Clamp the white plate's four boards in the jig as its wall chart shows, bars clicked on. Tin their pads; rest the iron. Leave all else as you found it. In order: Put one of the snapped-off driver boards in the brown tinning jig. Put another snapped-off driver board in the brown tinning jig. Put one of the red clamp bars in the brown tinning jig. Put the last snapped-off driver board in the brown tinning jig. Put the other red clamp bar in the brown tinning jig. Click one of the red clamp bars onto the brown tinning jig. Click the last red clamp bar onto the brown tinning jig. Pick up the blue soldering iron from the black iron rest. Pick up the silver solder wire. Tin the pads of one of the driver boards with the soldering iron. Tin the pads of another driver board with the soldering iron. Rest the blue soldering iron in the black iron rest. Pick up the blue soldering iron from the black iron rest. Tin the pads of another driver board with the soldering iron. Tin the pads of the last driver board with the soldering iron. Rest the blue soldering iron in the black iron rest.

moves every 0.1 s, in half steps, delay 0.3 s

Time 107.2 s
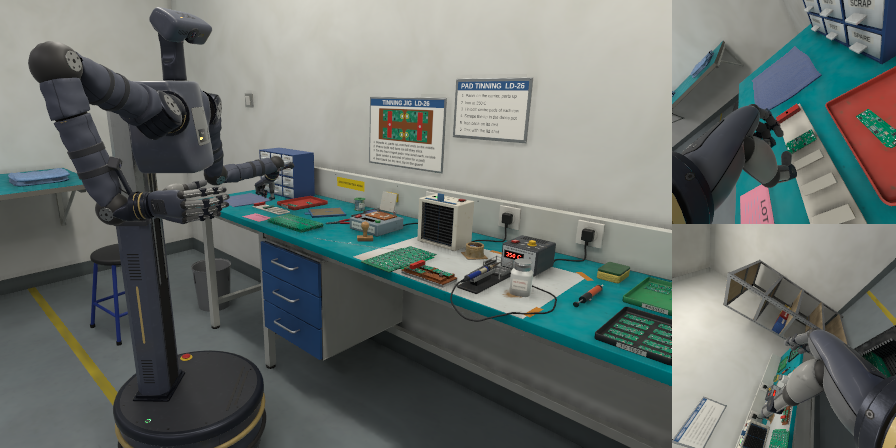C516 R429552517581485557557502418096t515488623i521606624m504606625r487607622l472604602e357487507 L416631820499600505569504428014t517473607i517432608m507456574r490460566l478461560e375583740

hold
hold
hold
L504514502
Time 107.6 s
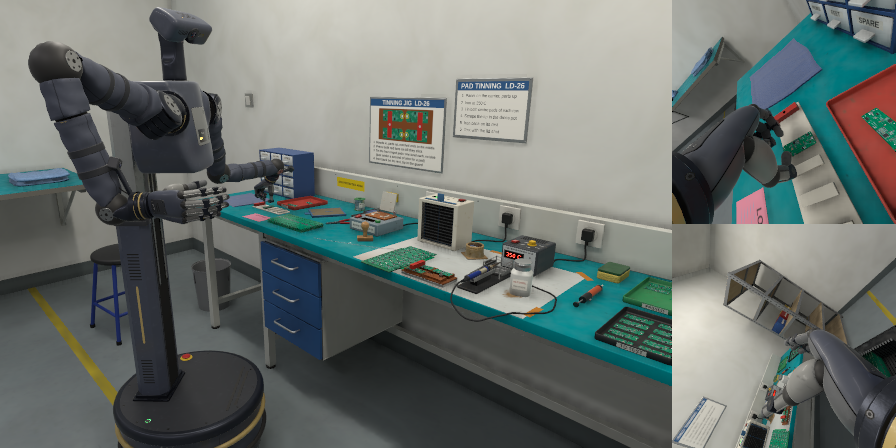C516 R429552517581485556557502418096t515488623i521606624m504606625r487607622l472604602e357487507 L415633821498600502570503429014t517473607i517432608m507456574r490460566l478461560e378582742

L506528505
L506528505499502502500
L504522505
L502518501
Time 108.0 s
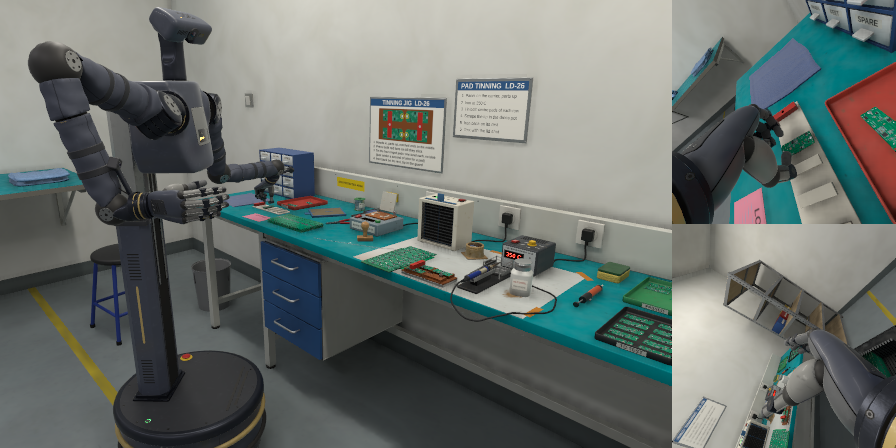C516 R429552517581485556557502418096t515488623i521606624m504606625r487607622l472604602e357487507 L415635822498600502570503428014t517473607i517432608m507456574r490460566l478461560e378582742

L502514501
hold
L500502500
Lt501496500i500505500
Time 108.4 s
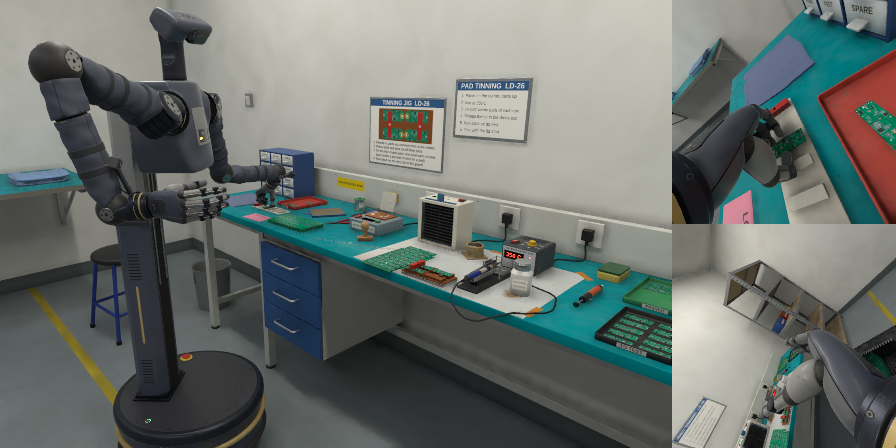C516 R429552517581485556557502418096t515488623i521606624m504606625r487607622l472604602e357487507 L416640822497600502569504428014t517473607i517432608m507456574r490460566l478461560e381582743

Lt501495500
Li501505500
Lt500501499i500501499
Lt500500499i500503498m500500499r500500499l500500499
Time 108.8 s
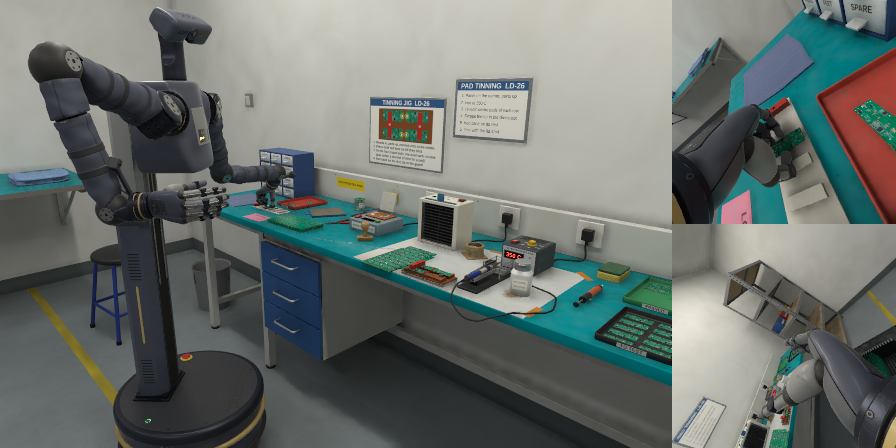C516 R429552516581485556557502418096t515488623i521606624m504606625r487607622l472604602e357487507 L416640823497600502569503428011t517472607i517435608m507456574r490460566l478461560e381582743

Lt500498498i500504497m500500497r500500497l500500497
Li501504498l501500497
Lt501497499i501505499m500500497r500500497
Lt500497499m500500497r500500497l501499498
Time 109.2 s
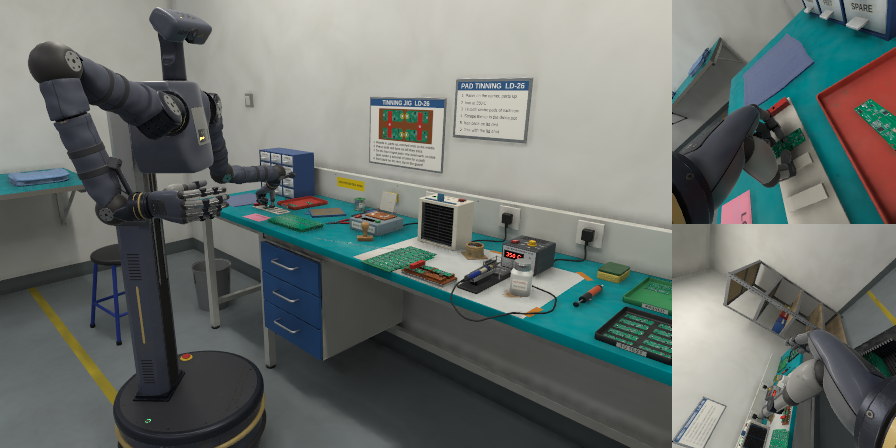C516 R429552517581485556557502418096t515488623i521606624m504606625r487607622l472604602e357487507 L416641823497600502569504428010t517471606i518436608m507456573r490460566l478461559e381582742

Lm500500497
Lm500500497r500499498l500499498
hold
L500496500
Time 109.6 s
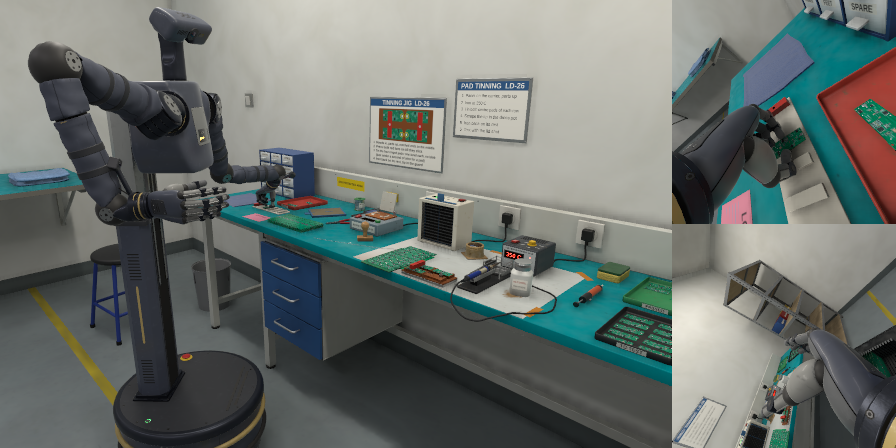C516 R429552516581485556557502418096t515488623i521606624m504606625r487607622l472604602e357487507 L416640822497600502569504428010t518471606i518436608m507456569r490460562l479460556e381582742

L500486500r499499499
L503476495504500497500
L508468489508502497500
L519452476513506496500
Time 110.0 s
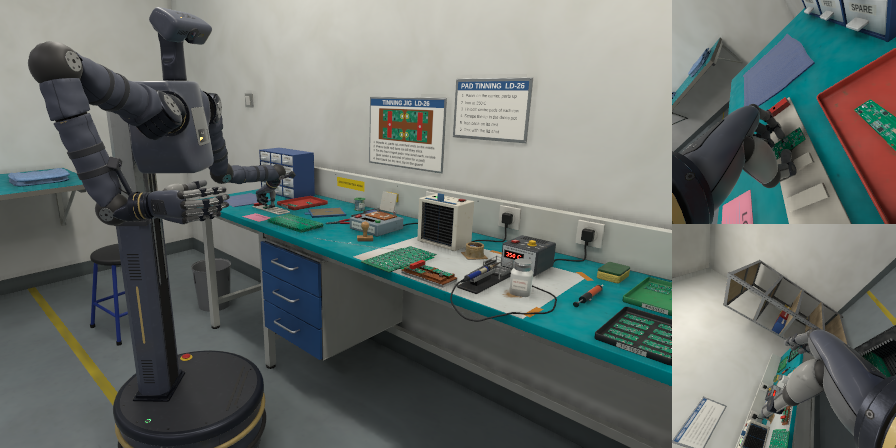C516 R429552517581485556557502418096t515488623i521606624m504606625r487607622l472604602e357487507 L416640822497600502569504428009t518471606i518436608m507456567r491459560l479459554e381582742

L528432463519508490500
L538420445528512485500e454518462
L543418426536514483500e450520453
L546424409540516480500e448522444
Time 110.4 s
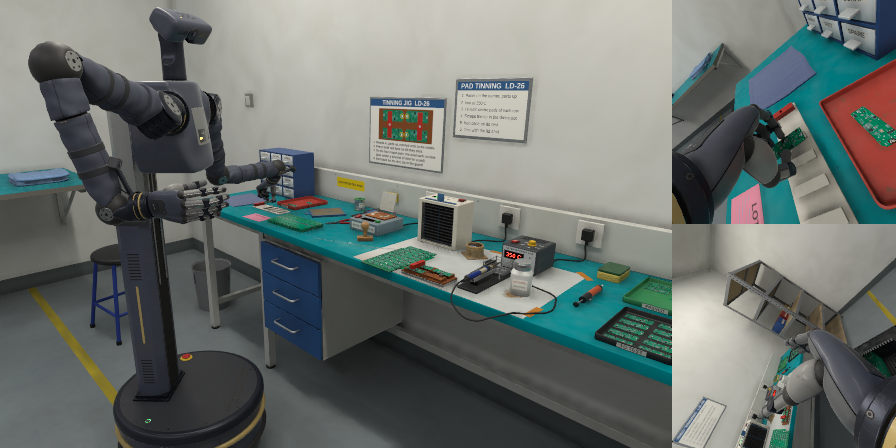C516 R429552517581485556557502418096t515488623i521606624m504606625r487607622l472604602e357487507 L419631819500600510567507426009t518471607i518436609m507456567r490459560l479459554e378584740

L544434399543518478500e450522436
L547444394543520478500e455518436
L551452394541520478500e463514442
L557460395533522479500e473510452
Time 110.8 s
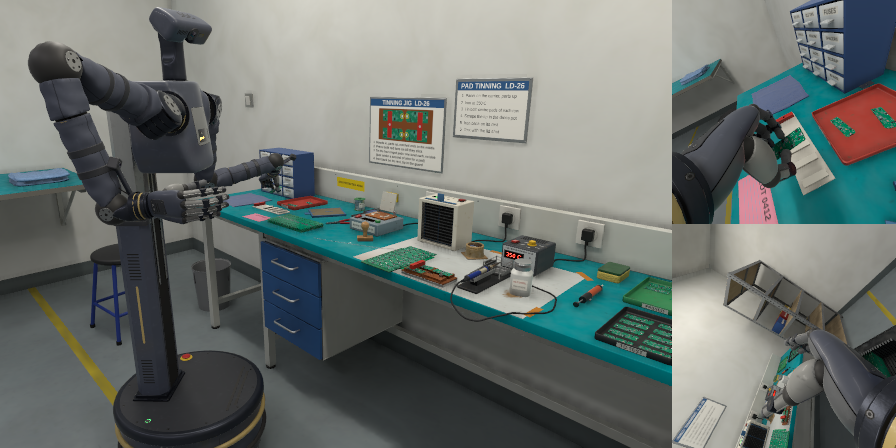C516 R429552517581485556557502418096t515488623i521606624m504606625r487607622l472604602e357487507 L428614804516593535561519423009t518471607i518437609m507456567r490459560l479459554e368588730

L564468396526526480500e482506461
L564476403518528482500e492506469
L562484413512526486500e499506477
L550490431507522490500e503506486
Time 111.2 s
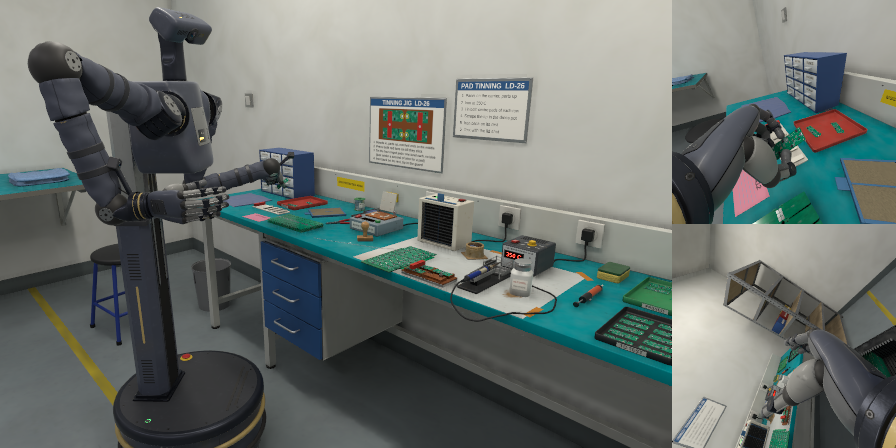C516 R429552517581485556557502418096t515488623i521606624m504606625r487607622l472604602e357487507 L440604782535576554552531421009t518471607i518437609m507456567r490459560l479459554e360591718

L536494453505516494500e504504493
L520496474e502502496
L508498489501504498500
hold
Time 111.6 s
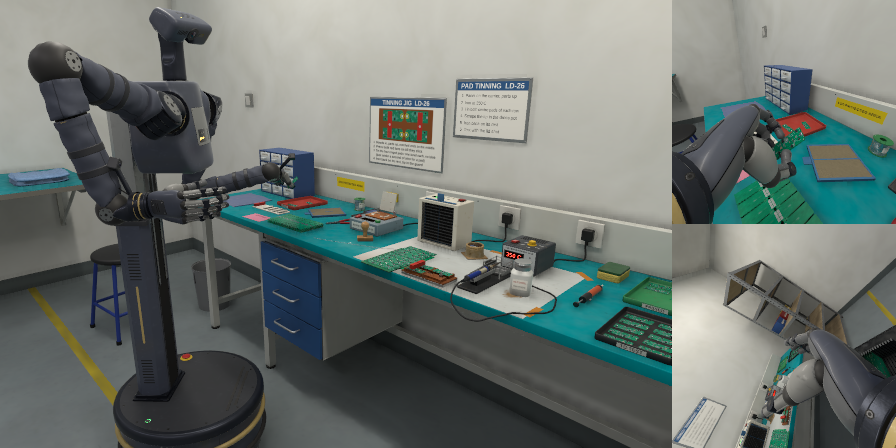C516 R429552516581485556557502418096t515488623i521606624m504606625r487607622l472604602e357487507 L452600765551568553541534416009t518471607i518437609m507456567r490459560l479459554e359593713

hold
hold
hold
hold
